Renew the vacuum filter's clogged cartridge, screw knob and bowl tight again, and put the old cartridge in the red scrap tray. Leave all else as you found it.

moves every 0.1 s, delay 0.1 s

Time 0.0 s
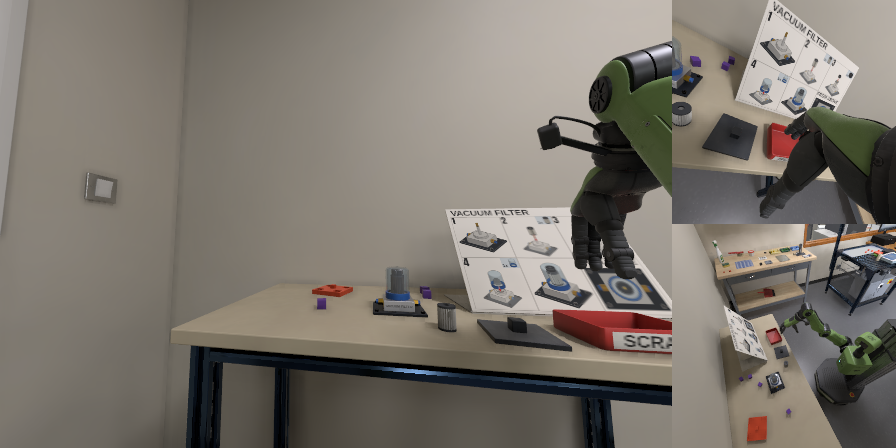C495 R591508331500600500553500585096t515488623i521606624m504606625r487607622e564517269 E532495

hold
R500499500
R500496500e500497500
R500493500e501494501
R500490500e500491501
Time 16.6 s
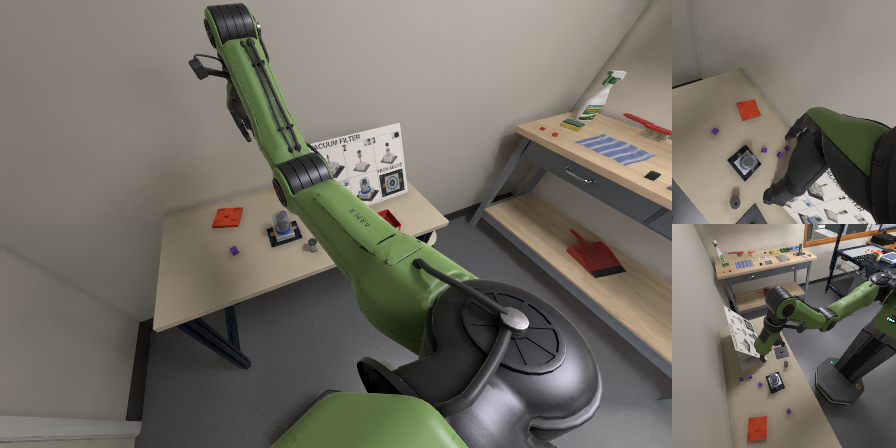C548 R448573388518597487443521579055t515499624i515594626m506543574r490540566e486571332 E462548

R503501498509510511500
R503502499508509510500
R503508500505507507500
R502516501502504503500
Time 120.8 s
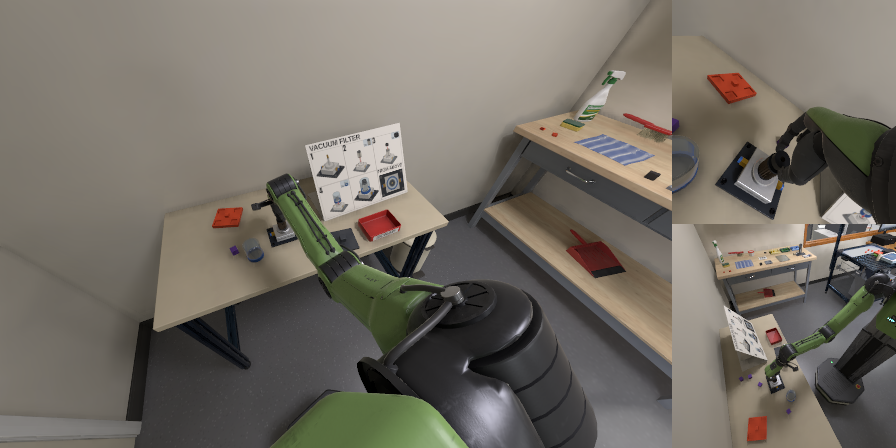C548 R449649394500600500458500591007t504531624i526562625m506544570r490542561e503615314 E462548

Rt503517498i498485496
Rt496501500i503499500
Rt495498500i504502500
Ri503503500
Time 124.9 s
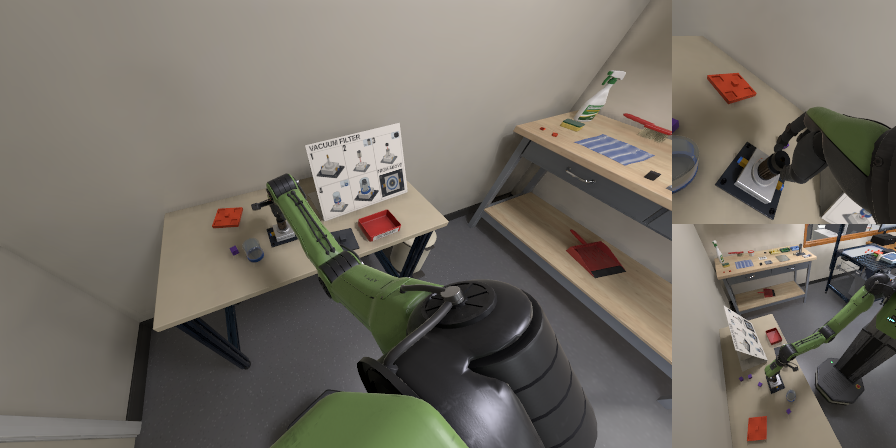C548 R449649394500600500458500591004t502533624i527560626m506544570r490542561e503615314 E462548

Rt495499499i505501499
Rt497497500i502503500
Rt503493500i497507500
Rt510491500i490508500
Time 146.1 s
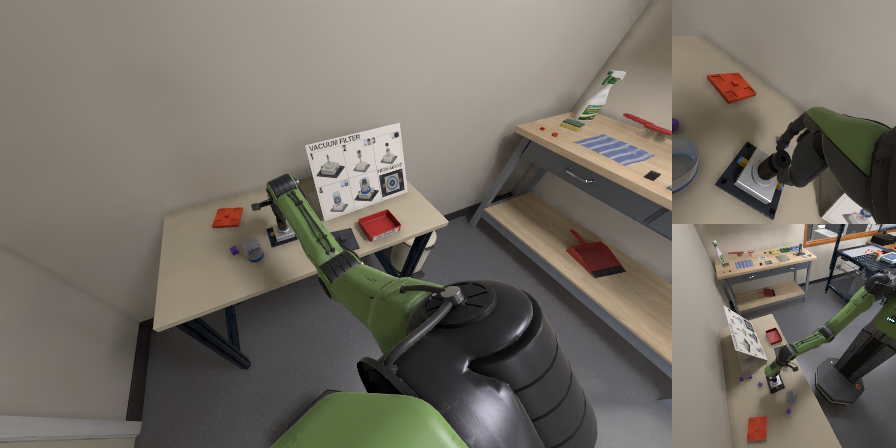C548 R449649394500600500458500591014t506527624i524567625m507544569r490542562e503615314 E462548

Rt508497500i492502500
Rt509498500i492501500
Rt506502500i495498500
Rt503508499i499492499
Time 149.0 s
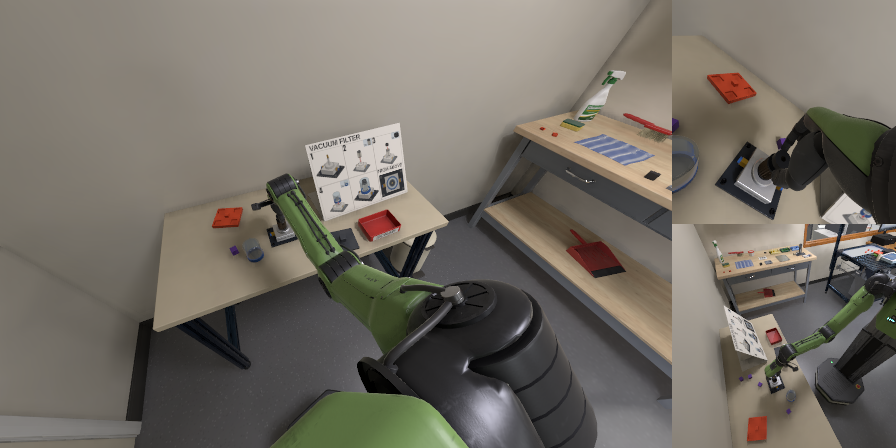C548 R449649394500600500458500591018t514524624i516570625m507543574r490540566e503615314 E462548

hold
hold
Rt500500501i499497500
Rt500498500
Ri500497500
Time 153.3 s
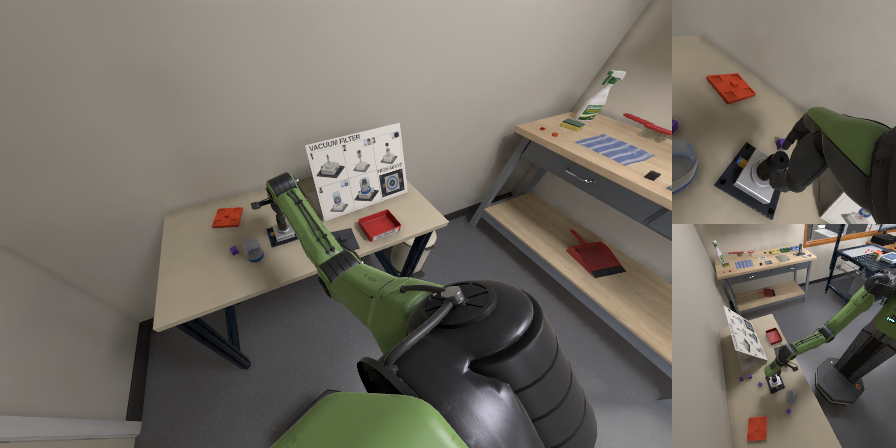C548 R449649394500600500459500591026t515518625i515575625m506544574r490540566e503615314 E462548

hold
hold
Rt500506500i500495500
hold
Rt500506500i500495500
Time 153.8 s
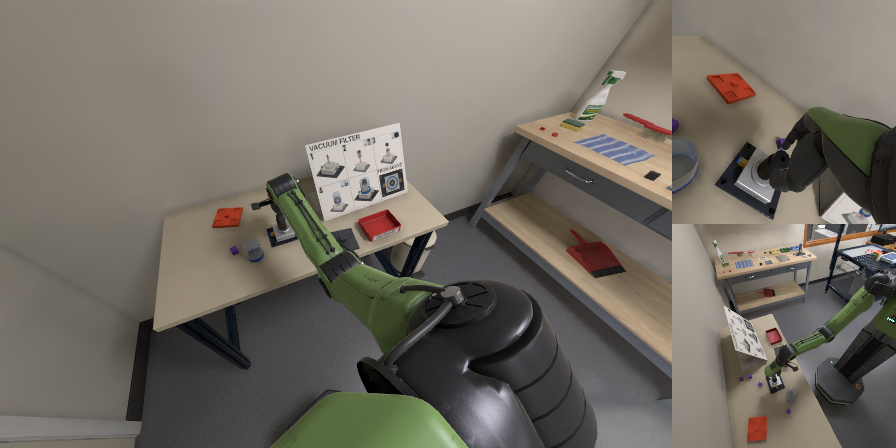C548 R449649394500600500459500591022t515521625i515573625m506543574r490540566e503615314 E462548

Rt500505500i500495500
Rt500504500i500495500
Rt500504500i500495500
Rt500505500i500495500
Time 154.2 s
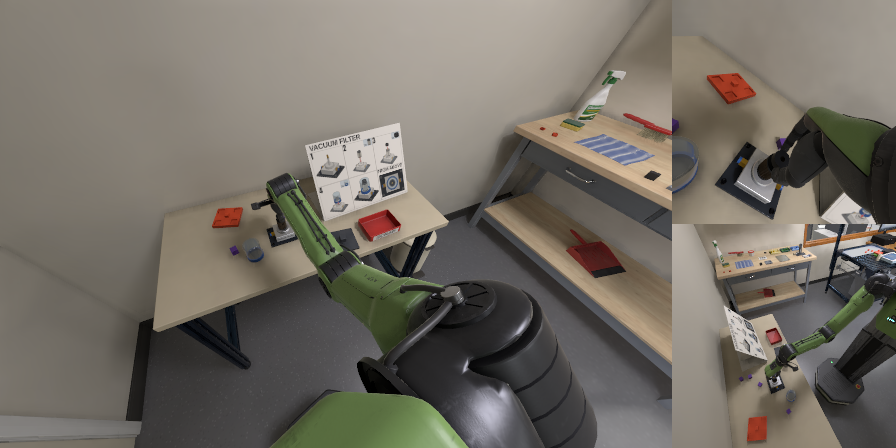C548 R449649394500600500459500591014t515527625i515567626m506543574r490540566e503615314 E462548

Rt500501500i500499500
Rt500505499i500495499m500500499r500500499
Rt501509497i501491497m500500497r500500497
Rt501512496i501488496
Rm500500497r500500497
Rt501513497i502489497m500500497r500500497
R500499500m500500497r500500497
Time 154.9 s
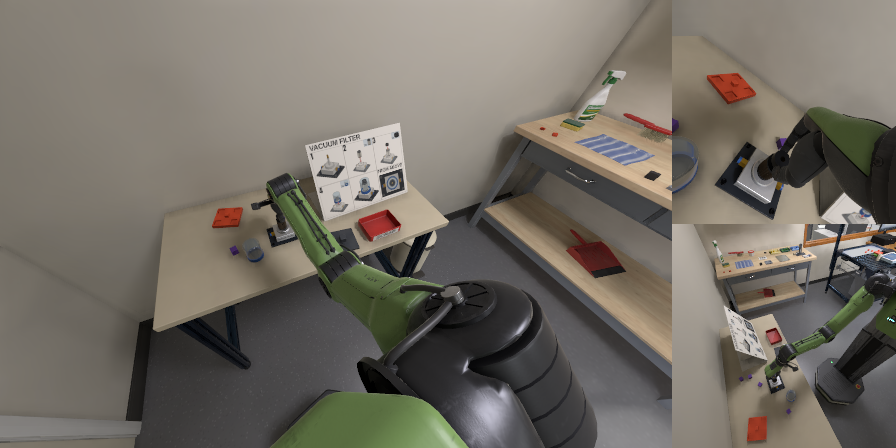C548 R450649394500600500458500591011t515528624i515564625m506544570r490540562e503615314 E462548

Rm500500497r500500497
hold
Rt501512497m500500497r500501497
hold
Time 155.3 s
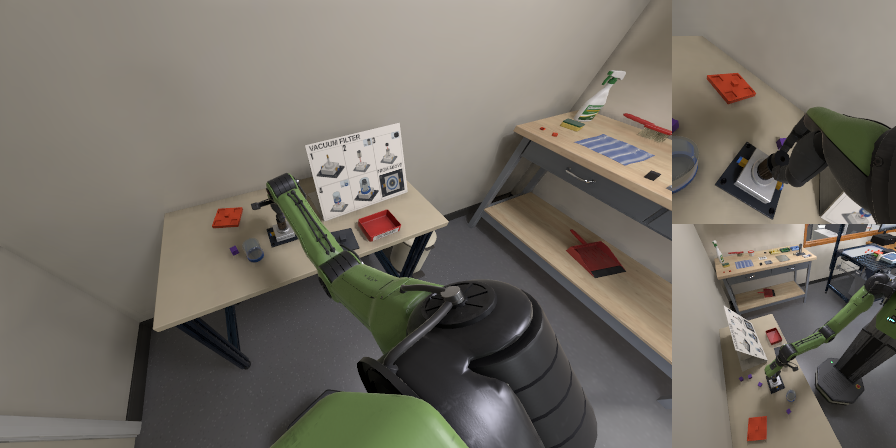C548 R450649394500600500459500591011t515529624i516565625m506544567r490540559e503615314 E462548

Rm500500497r500501498
hold
Rm500501498r500501499
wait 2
Rr500501499
hold
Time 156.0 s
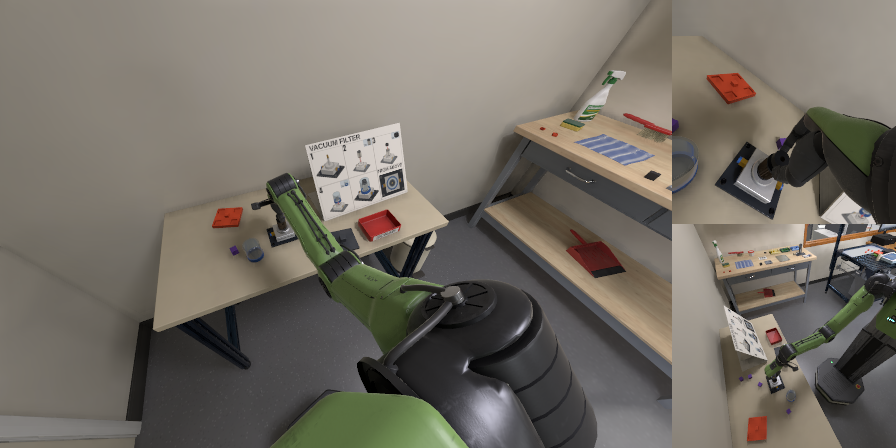C548 R450649394500600500459500591011t515528624i516565625m506545563r490543556e503615314 E462548

hold
Rt501509498i501491498m500500501r500500501
Rt500498500i500502500m500500502r500499502
Rt500495500i500505500m500500503r500499503
hold
Rt501498500i499503500m500500502r500500502
Rm500500502r500500502
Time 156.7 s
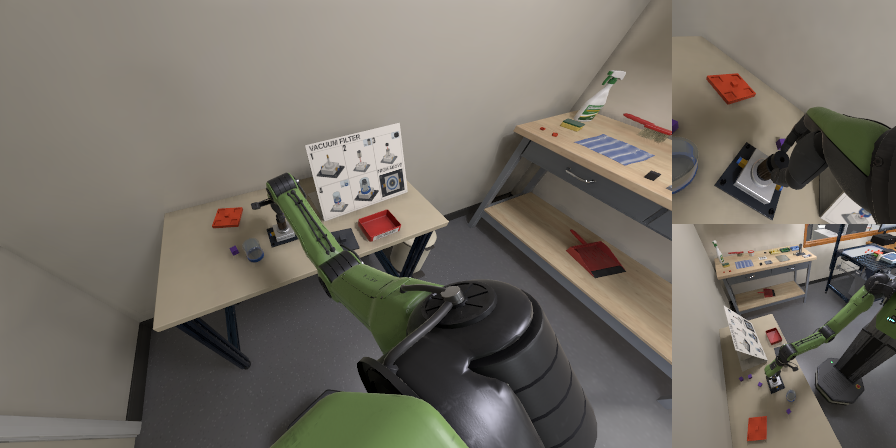C548 R449648394500600500459500591018t516524625i515570625m506545567r490542560e503615314 E462548

Rt502500500
Rt501504499i500495499m500500502
Rt501511498i501489498r500499501
Rt500516497i502484497
Rt497514497i502486497
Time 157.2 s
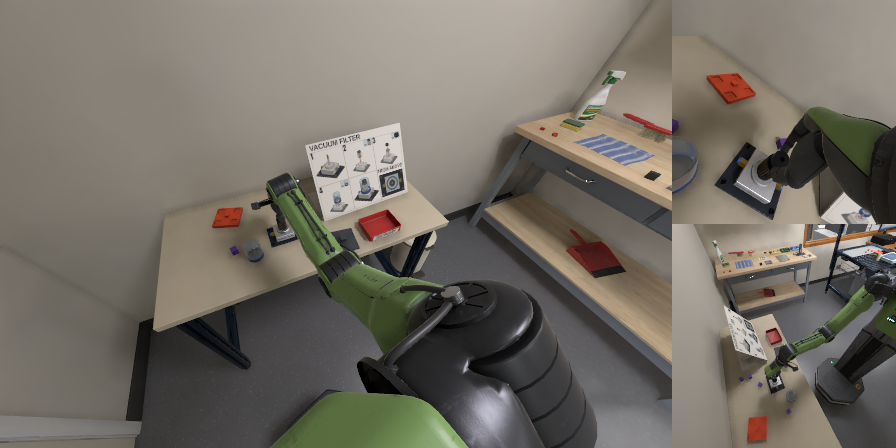C548 R449649394500600500459500591012t517528624i515565625m506544569r490541561e503615314 E462548

Rm500500501r500500501
Rt497514497i503486496
Rt496515497i504486496
Rt496516497i505486496
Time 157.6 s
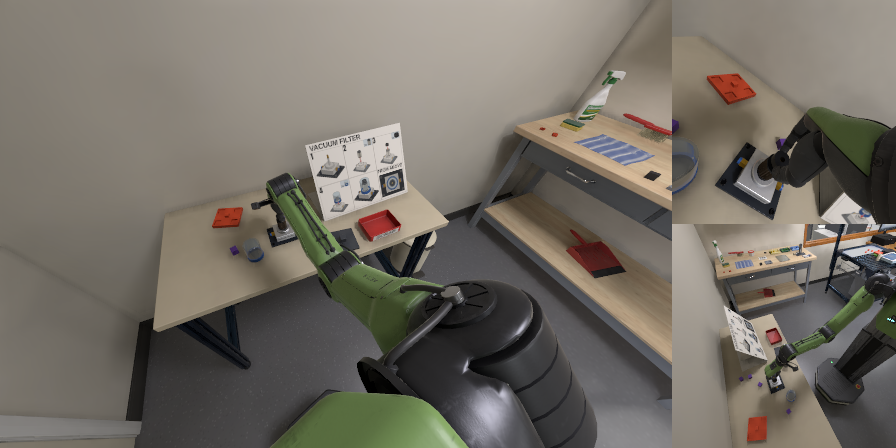C548 R449648394500600500459500591011t513528625i517564625m506544569r490541562e503615314 E462548

Rt497517497i505485496
Rt498518497i503484496
Rt500518497i501484496
Rt502518497i499484495
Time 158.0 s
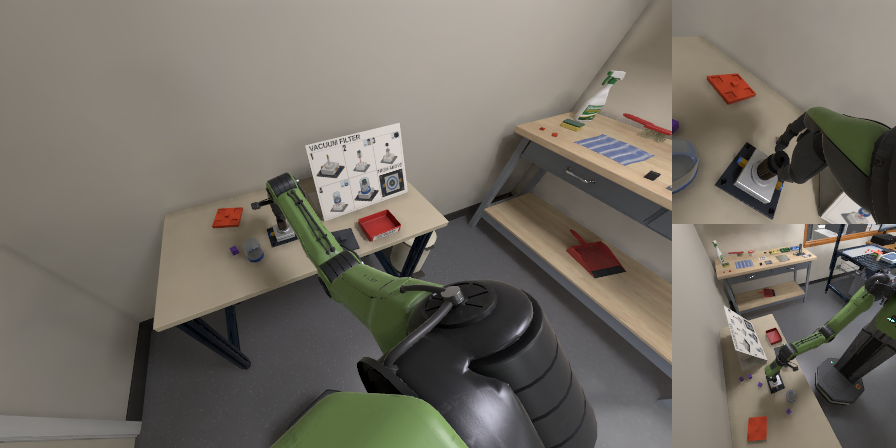C548 R449648394500600500459500591006t505532625i527561626m506544569r490541562e503615315 E462548

Rt496504499i503497499
Rt495501500i503500500
Rt495499500i503502500
Rt500497500i501504500m500500501
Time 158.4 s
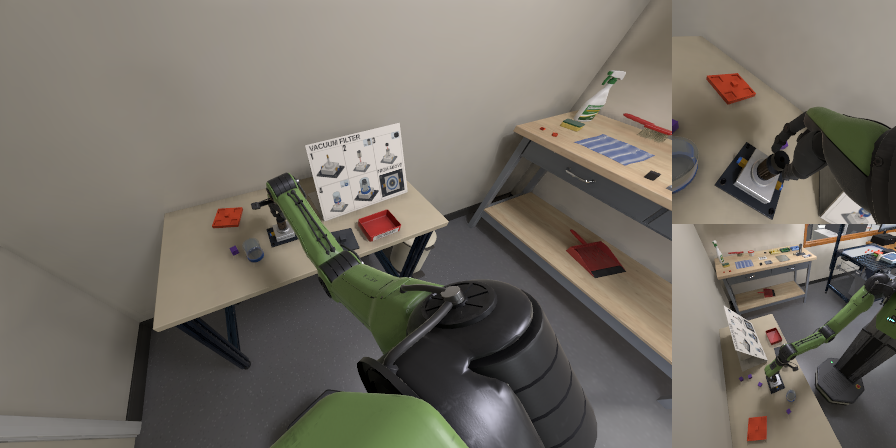C548 R450649394500600500459500591004t498533625i531560625m506544569r490541562e503615314 E462548

Rt507493500i494507500
Rt514491500i487508500
Rt516493500i485506500
Rt511499499i490501499
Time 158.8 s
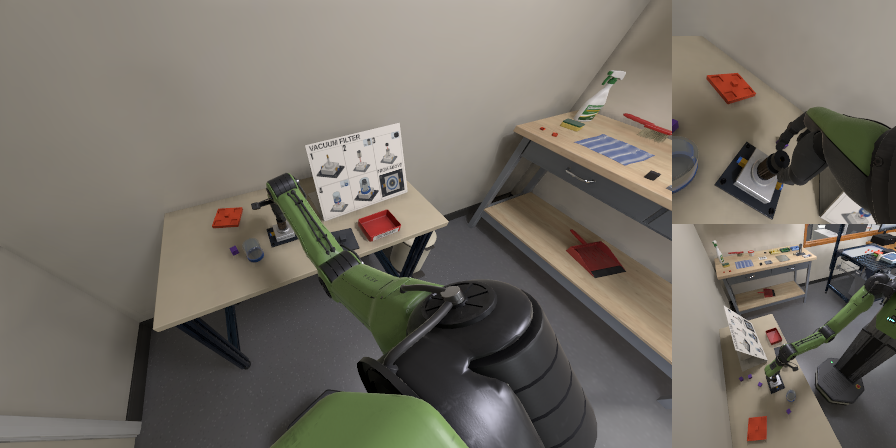C548 R450649394500600500459500591016t511525625i519568626m506544570r490541562e503615314 E462548

Rt505507498i496493498
Rt502513497i501486497
Rt501515497i502485497
Rt498514497
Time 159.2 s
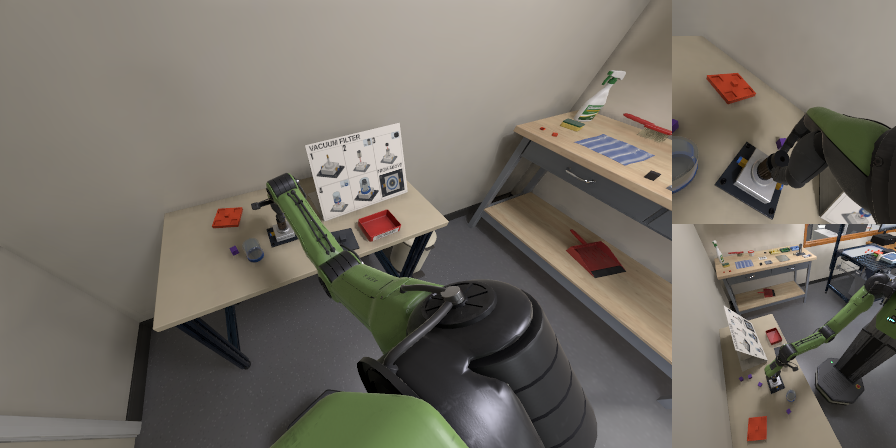C548 R449649394500600500458500591012t516528624i516565625m506544570r490541562e503615314 E462548

Rt497514497i502486497
Rt497515496i504486496
Rt497516497
Rt497517497i505485496
Rt498518497i503484496
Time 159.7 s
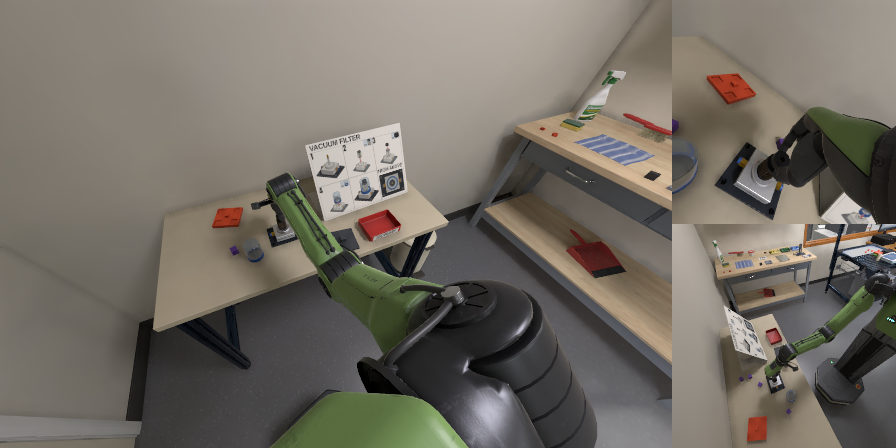C548 R449648394500600500459500591011t510529625i520564626m506544570r490541562e503615314 E462548

Rt500518497i502484496
Rt502518497i500484495
Ri498484495
Rt497502500i503499500
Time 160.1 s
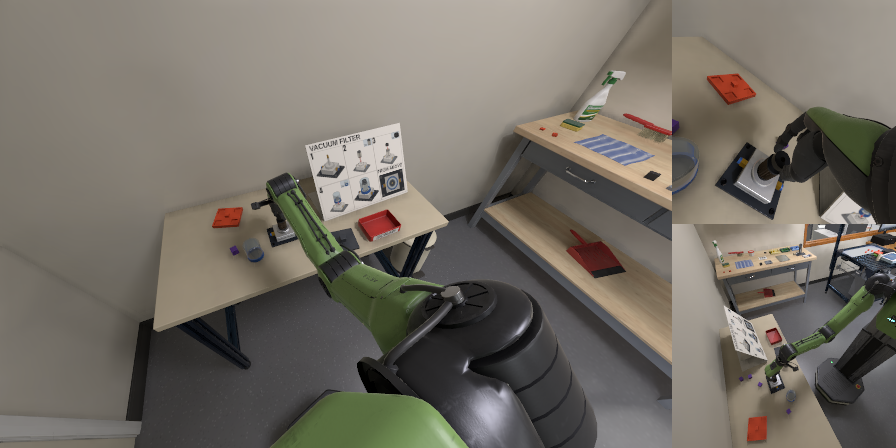C548 R449648394500600500459500591003t501534624i528559626m506544570r490541562e503615314 E462548

Rt497498501i504502500
Rt499496501i503504500
Rt504494500i497506500
Rt511492500i490508500
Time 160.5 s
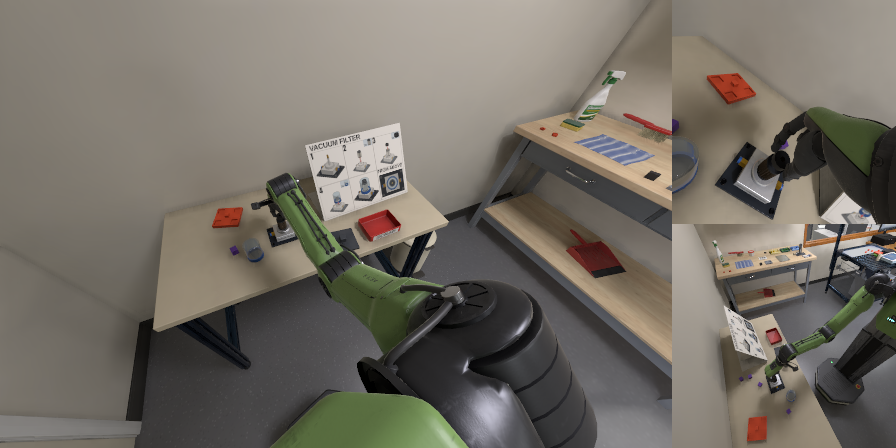C548 R450649394500600500459500591006t499532625i532561625m506544570r490541562e503615314 E462548

Rt515492500i485507500
Rt513496499i487503499
Rt508503499i494496499
Rt503511498i499489498
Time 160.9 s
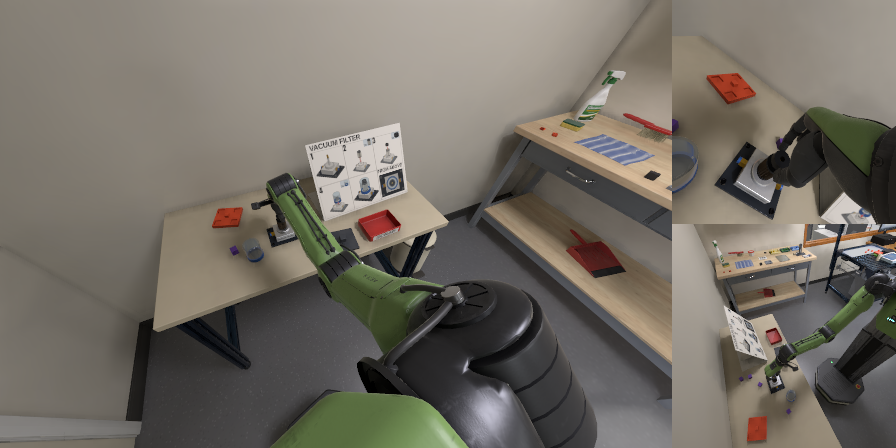C548 R450649394500600500459500591017t515525625i516568625m506544570r490541562e503615314 E462548

Rt501515497i501485497
Rt498514497i502486497
hold
Rt497513496i503486496
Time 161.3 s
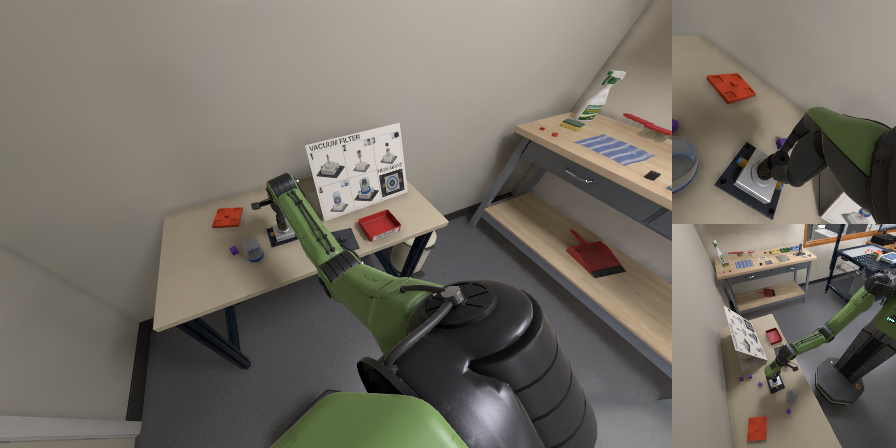C548 R449649394500600500459500591011t515529625i515564625m506544570r490541562e503615314 E462548

Rt498514497i503486496
Rt498515497i504486496
Ri504486496
Rt500516497i503486496
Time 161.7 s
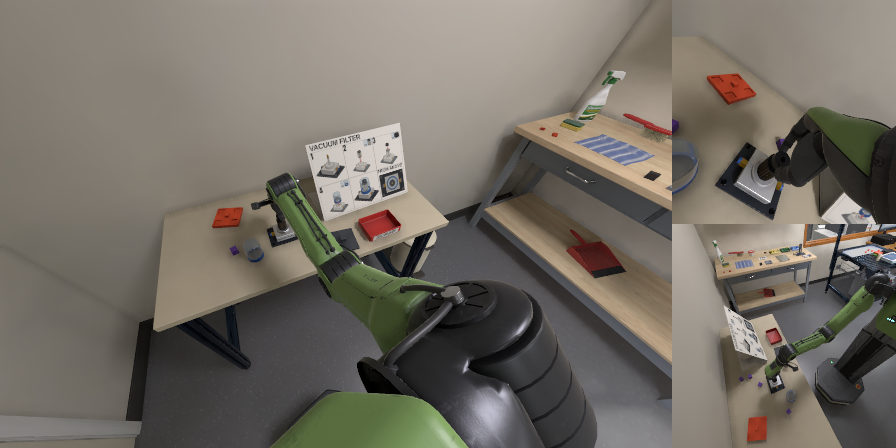C548 R449648394500600500459500591010t509529625i520563626m506544570r490541562e503615314 E462548

Rt501516497i501486496
Ri500486495
Rt499501500i503500500
Rt498497500i504503500
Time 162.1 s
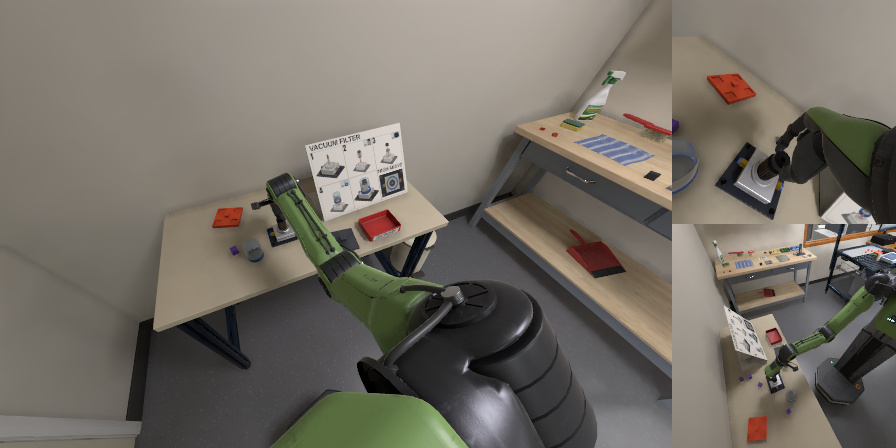C548 R449648394500600500459500591006t504532624i525561625m506544570r490541562e503615314 E462548

Rt498496500i503504500
Rt501496500i499504500
Rt506495500i493505500
Rt511496500i489504500
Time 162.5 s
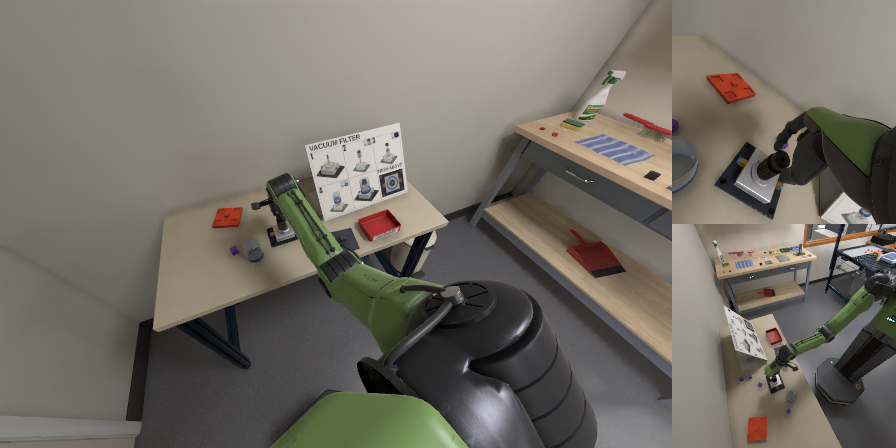C548 R450649394500600500459500591013t503528624i527566625m506544570r490541562e503615314 E462548

Rt512497500i489503500
Rt508502499i494498499
Rt504509498i499491498
Rt501514497i501485497
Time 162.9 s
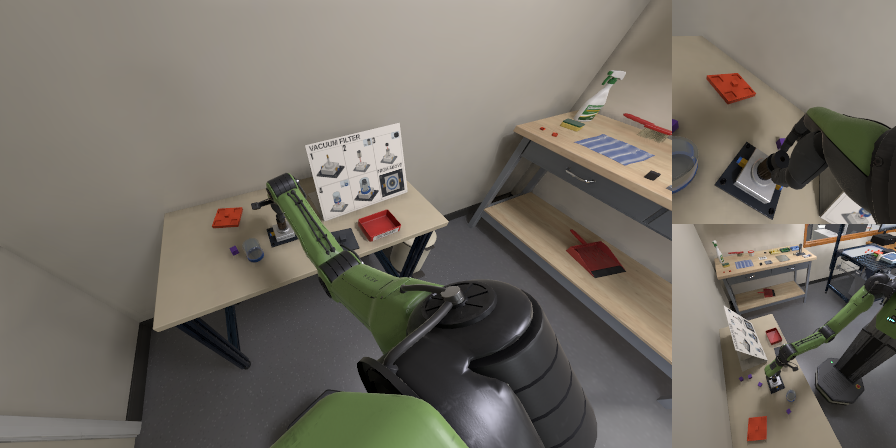C548 R450649394500600500459500591015t516526624i515568625m506544570r490541562e503615314 E462548

Rt498514497i502485497
hold
Rt498513497
hold
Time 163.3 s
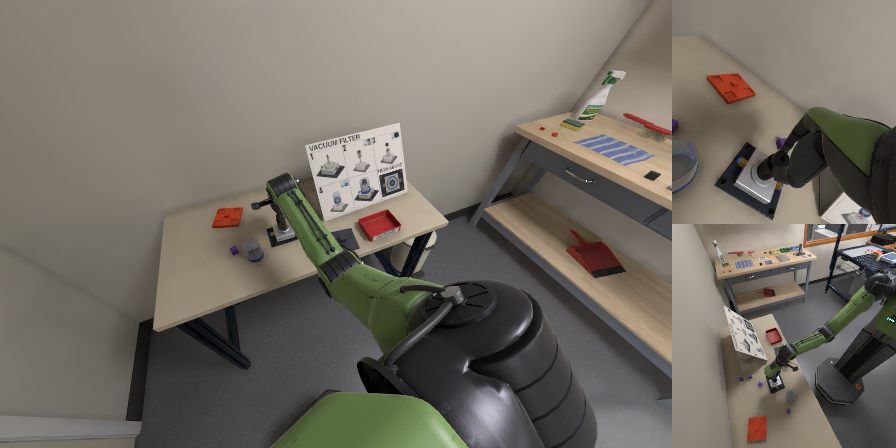C548 R449648394500600500459500591011t514528624i516564625m506544570r490541562e503615314 E462548

hold
Rt500513497i502487496
hold
Rt500514497i502487496
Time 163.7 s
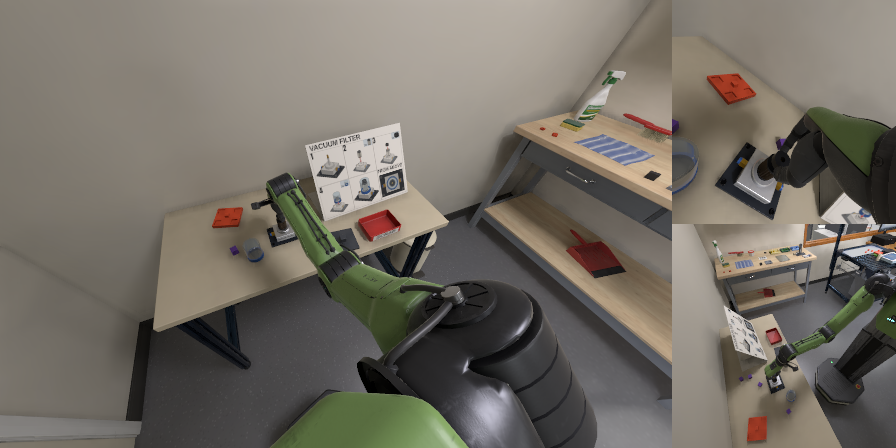C548 R449648394500600500459500591011t512529624i516564625m506544570r490541562e503615314 E462548

Ri502487496
Rt504513497i502488496
Rt503508498i501493498
Rt502500499i500501499
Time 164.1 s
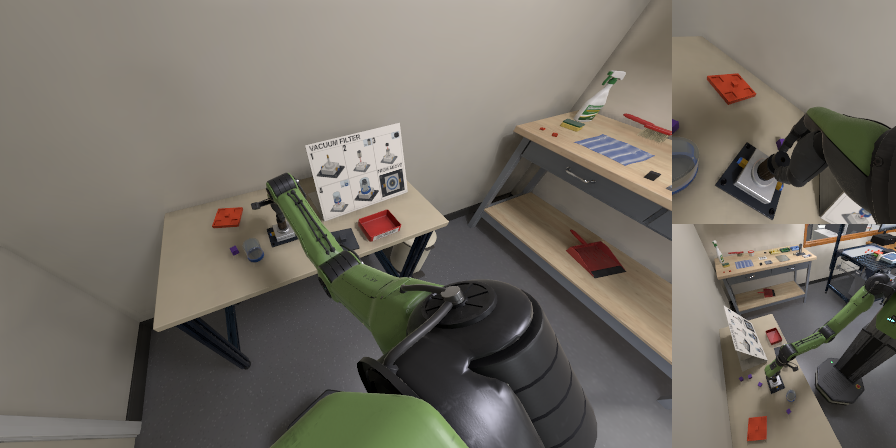C548 R449648394500600500459500591011t512529624i518564625m506544570r490541562e503615314 E462548

Rt500495500i500505500
Rt500496500
Rt501497500i499503500
Rt502499500
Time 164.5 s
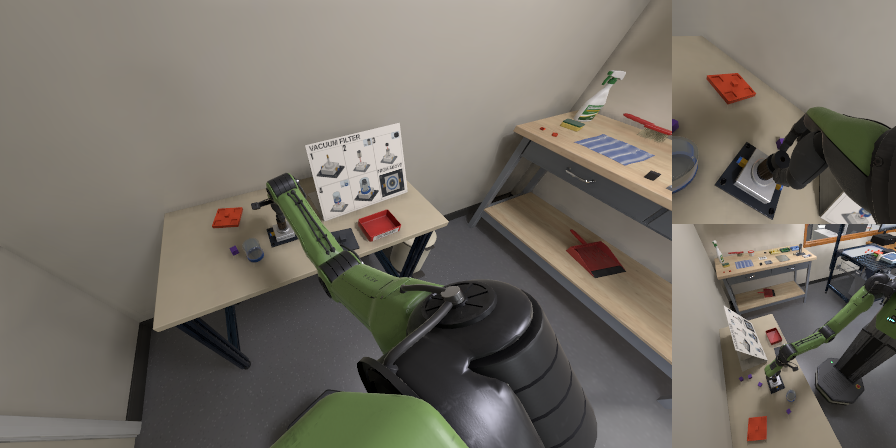C548 R450649394500600500459500591018t513524624i517569625m506544570r490541562e503615314 E462548

Ri498501500
Rt499500500i500500501
Rt501500500i499500500m500499503r500500502
Ri499500500m500499504r500499504
Rt502501500i499499500
Rt500505500i499496500
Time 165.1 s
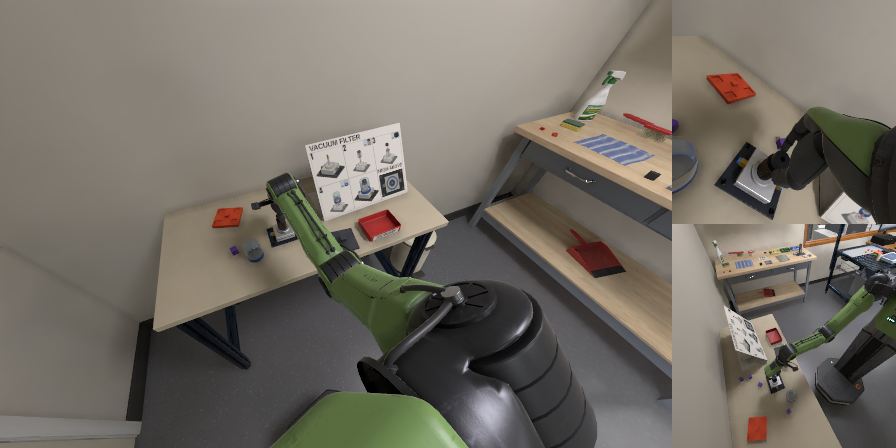C548 R450649394500600500459500591018t515524624i515570625m506543573r490540565e503615314 E462548

Ri500495500
Rt500504500i500495500
Rt500499500
Rt500504499i500495499
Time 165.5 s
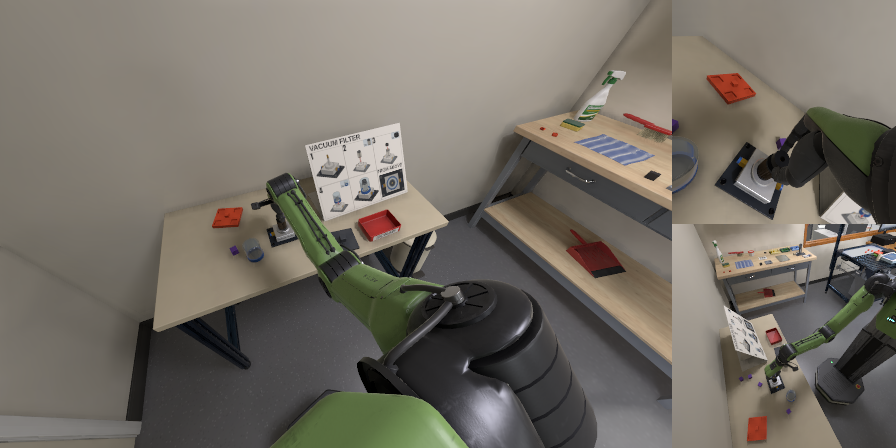C548 R449649394500600500459500591013t515527625i515566626m507543574r490540566e503615314 E462548

Rt501509498i501492498m500500497r500501498
Rt501513497i501490497r500500497
Ri502490497m500500497r500500497
R500495498t501512497i502488497m500500497r500500497
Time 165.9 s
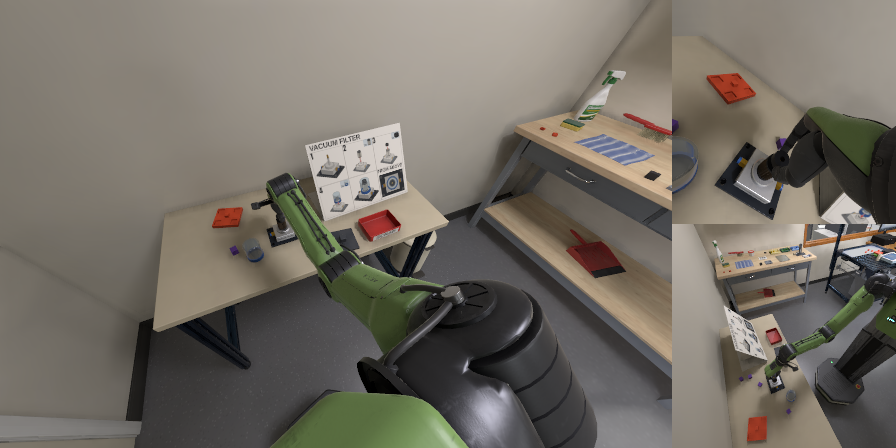C548 R449649394500600500459500591011t515528624i515565625m507543571r490540563e503615314 E462548

R501487495m500500497r500500497
R502486490m500500497r500500497
R503493484500499500500
R505500479500498500500m500500497r500501497
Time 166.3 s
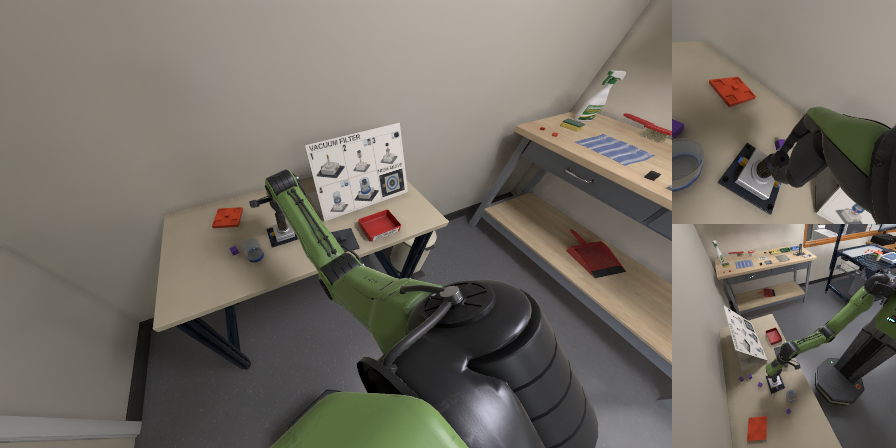C548 R450644390500600500458500591011t515528624i515565626m507544568r490540560e504617312 E462548

R506504477500498500500
R505505477500498500500m500500497r500501498
R504505479499498500500
R504507479499497499500m500501498r500501499
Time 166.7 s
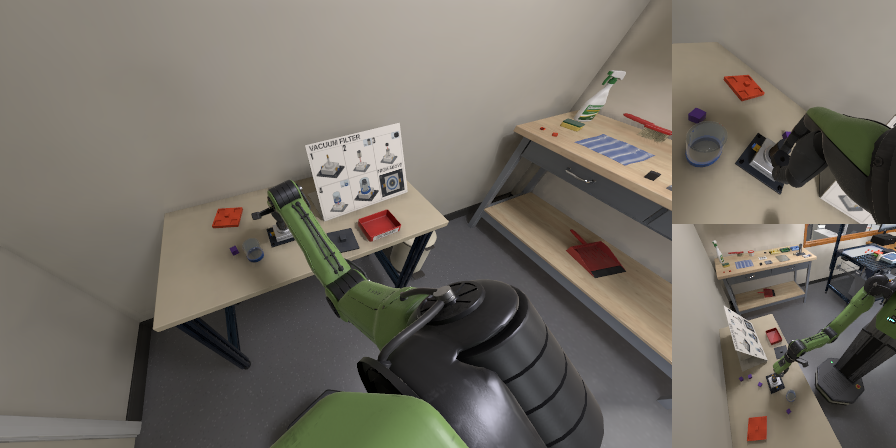C548 R453646380500600500455499589011t515528624i515565626m507544564r490542557e508623305 E462548

R505511477500497499500
R505514478500497500500
R504515481500498500500
R503517483500498500500
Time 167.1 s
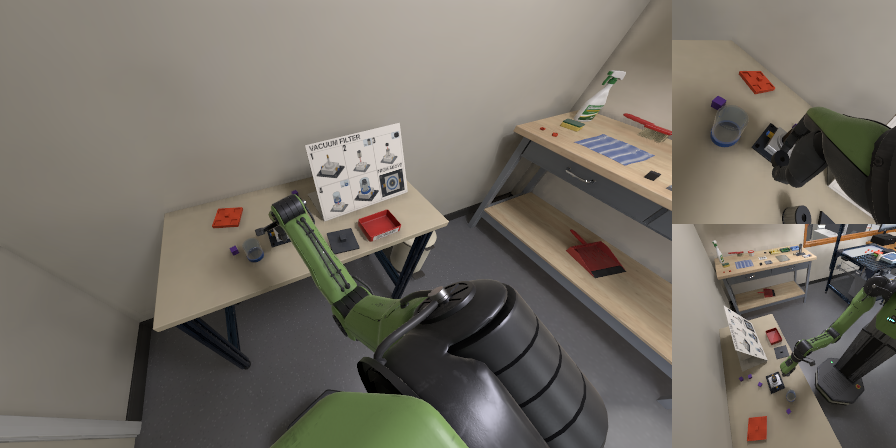C548 R455652371500600500451500587011t515528624i515565626m507545563r490542556e511629297 E462548

R503520483500497500500
R503525486
R502530491499498500500
R501529495
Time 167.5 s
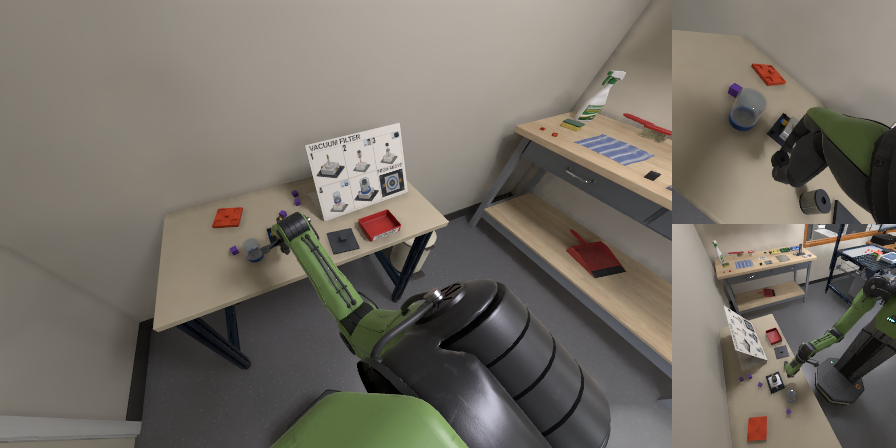C548 R456662365500600500448500586011t515528624i515565626m507545563r490542556e515633290 E462548

R500525498
R500518499
R500511500
R500505500
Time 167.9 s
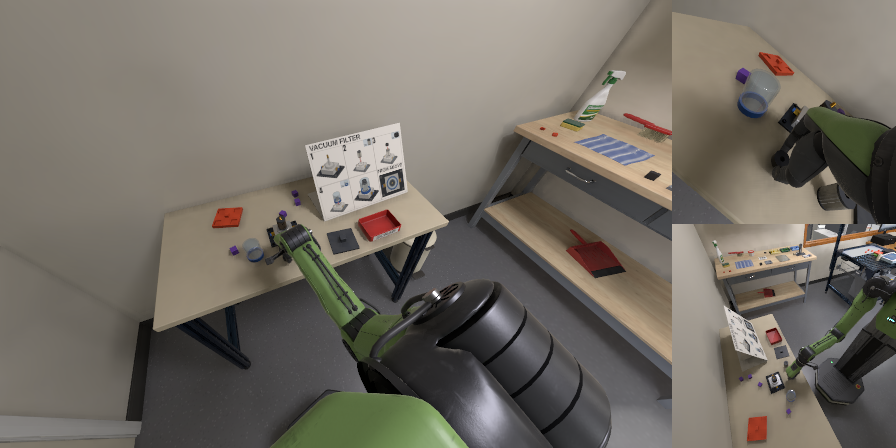C548 R456671365500600500448500585011t515528624i515565626m507545563r490542556e516633288 E462548

R500502500
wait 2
Rt501508498i501492498r500501500
Rt500502499i500498499r500501500
Rt500499500i500501500r500499500
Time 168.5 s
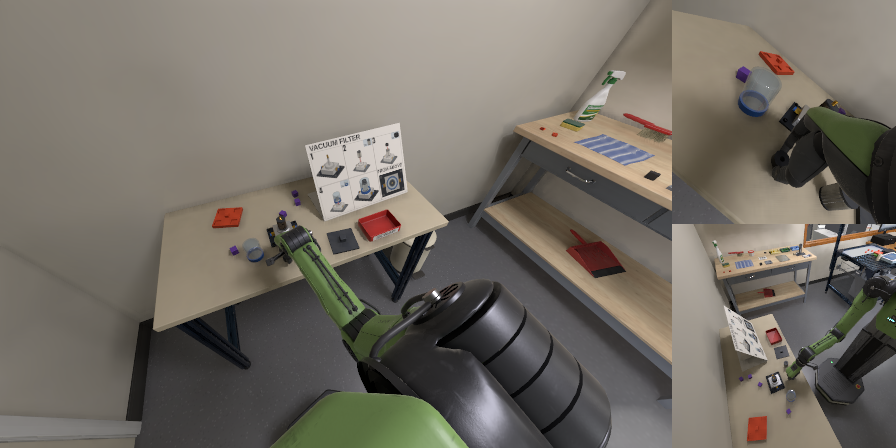C548 R456671365500600500448500586012t515528624i515565626m507545563r490543556e516633288 E462548

Rt500498500i500502500r500499500
Rt500497500i500504500
Rt500496500i500506500m500500501
Rt500494500i500509500m500499505r500499505
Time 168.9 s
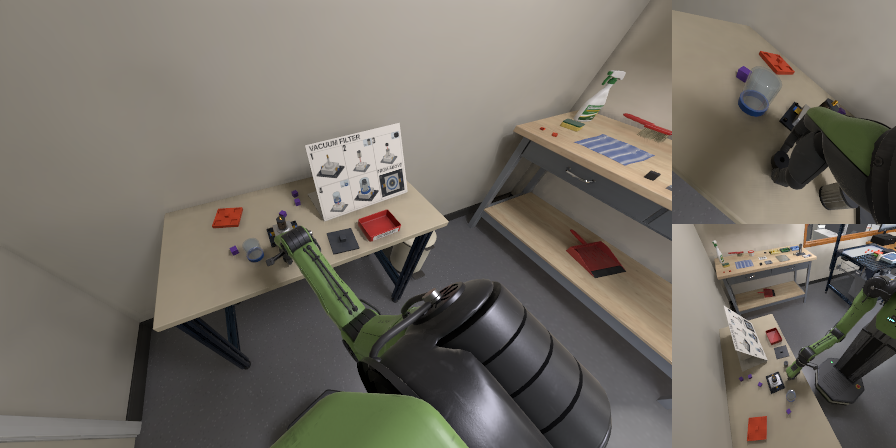C548 R456671365500600500448500586017t515524624i515567625m507545563r490542556e516633288 E462548

Rt500496500i500509500m500498507
Rt500498500m500499507r500499506
Ri499504500m499500505r500499505
R500498500t500494500i499508500m499501504
